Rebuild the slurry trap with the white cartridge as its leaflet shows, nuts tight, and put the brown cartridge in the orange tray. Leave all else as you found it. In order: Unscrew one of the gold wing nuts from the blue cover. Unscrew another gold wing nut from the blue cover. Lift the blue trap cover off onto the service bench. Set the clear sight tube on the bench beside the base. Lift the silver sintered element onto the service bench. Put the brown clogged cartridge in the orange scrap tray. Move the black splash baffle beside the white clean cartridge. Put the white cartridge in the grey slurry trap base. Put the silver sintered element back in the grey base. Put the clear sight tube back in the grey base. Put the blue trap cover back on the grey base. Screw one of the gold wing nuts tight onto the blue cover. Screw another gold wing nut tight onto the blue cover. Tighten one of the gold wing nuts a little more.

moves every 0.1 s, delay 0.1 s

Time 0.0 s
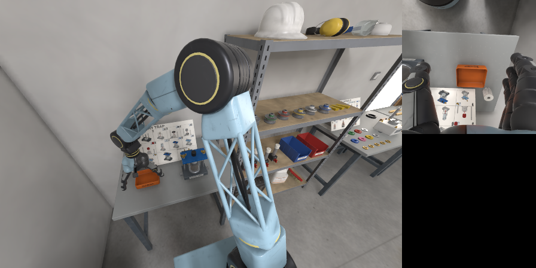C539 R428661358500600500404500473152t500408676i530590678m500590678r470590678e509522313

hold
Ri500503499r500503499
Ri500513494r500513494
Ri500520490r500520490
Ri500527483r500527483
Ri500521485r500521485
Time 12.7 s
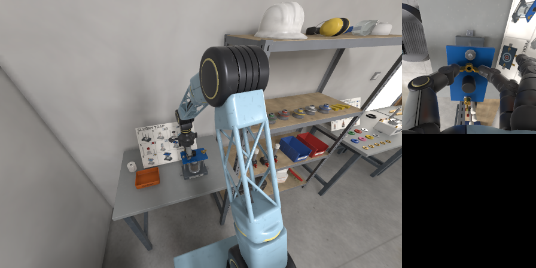C539 R482668406500600500472500596034t500470675i530597675m500528678r470599675e519525325

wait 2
Rt500505499m500492498
R500499500t500501500m500498500
Rt500499500m500501500r500501500
hold
Rt500499500
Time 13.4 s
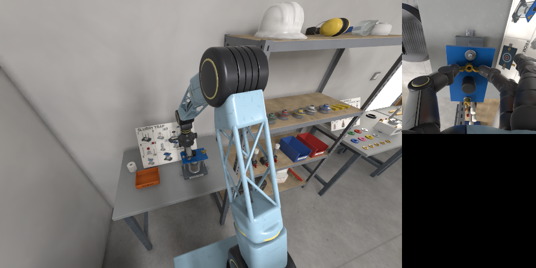C539 R482667406500600500472500596037t500469675i530595676m500529678r470597676e519525325

R500498500t500499500m500501500r500499500
R500493500t500496500m500503500
R501487500t500491500i500512494m500509500r500511493
R504483503t500492500i500517491m500507500r500517490
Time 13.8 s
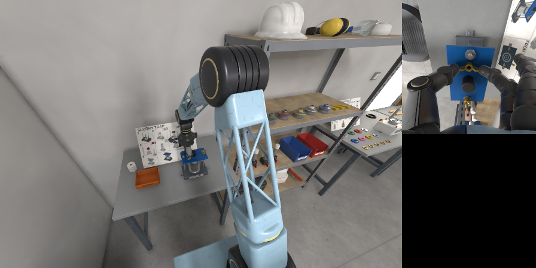C539 R482665406500600500472500596041t500466675i530595676m500531678r470596676e519524323

R508482508t500495500i500517490r500516490
R517487520i500515489r500515490
R526492531i500513490r500512491
R531497537i500510492r500509493
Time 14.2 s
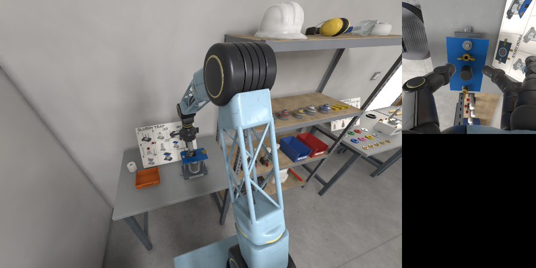C538 R488659412500600500472500596053t500460675i530617663m500537678r470618663e523524325

R531501537
R526506530
R519511521r500501499
R509515511
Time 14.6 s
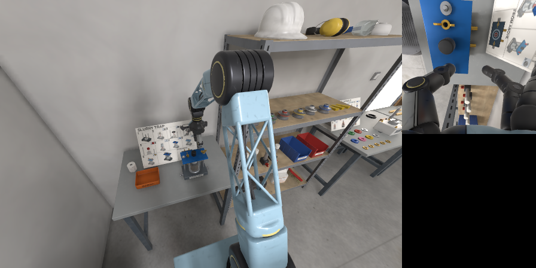C539 R500660426500600499472501596054t500460675i530624658m500537678r470624657e525529333

R501516502
R496510492
R495503485
R498499482r500502498
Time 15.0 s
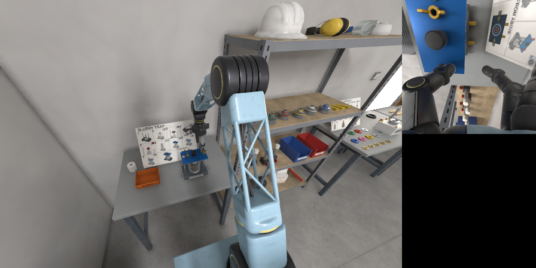C539 R500665426500600500472500596053t500460675i530624657m500537678r470623658e525530334

R503500481
R510500482t500498501
R518500484t500497501
R526499496
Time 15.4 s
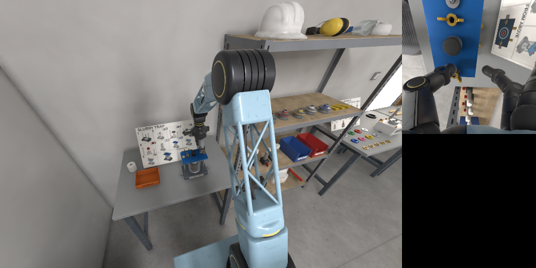C539 R502665418500600500472500596052t500462675i530624657m500537678r470623659e527526329

R529499510
R520500523
R505500531
R486500528
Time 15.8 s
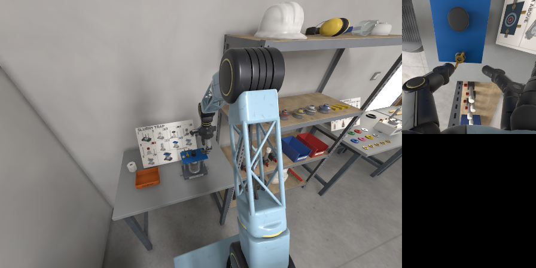C538 R511665424500600500472500596056t500457676i530624657m500537678r470623659e529529334

R473500518t500502500
R469499500t500503500
R473499484
R486499472t500503500
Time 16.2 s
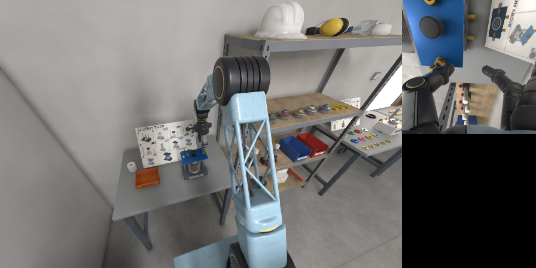C539 R502665428500600499472501596054t500460676i530624657m500537678r470623659e525530335

R502500467
R520500476t500499500
R531500490t500497500
R530500509
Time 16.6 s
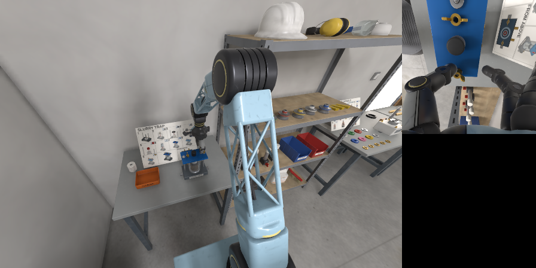C538 R505665418500600500472500596051t500463676i530624657m500537678r470623659e528525328

R522500523t500497500
R505500530t500499499
R489500529
R474500517
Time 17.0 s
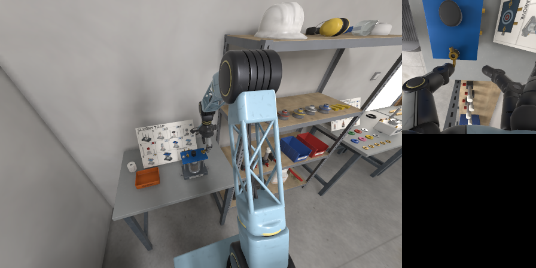C539 R511665427500600499472500596056t500457676i530624657m500537678r470623659e528530335

R468499502t500503500
R474499484t500503500
R485499472
R503500469
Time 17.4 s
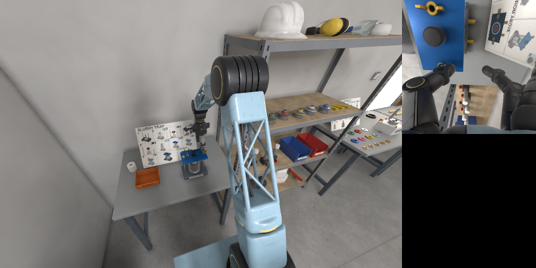C539 R500665426500600500472500596052t500461675i530624657m500537678r470623659e525529333

R519500474
R530500490
R531499507t500497501
R521500522
